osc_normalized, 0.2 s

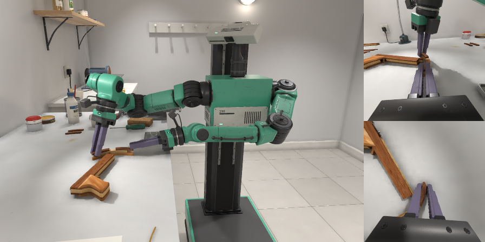R 311 -549 27, 24 -25 -94, -72 -70 0, 15. L 288 -428 35, 11 -98 -15, -99 -11 0, 4. Camera 1118 -331 363, -96 8 -28, 8 100 0

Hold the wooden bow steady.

[0.000, 0.000, 0.000, 0.000, 0.000, 0.000, 0.25, 0.000, 0.000, 0.000, 0.000, 0.000, 0.000, 0.82]
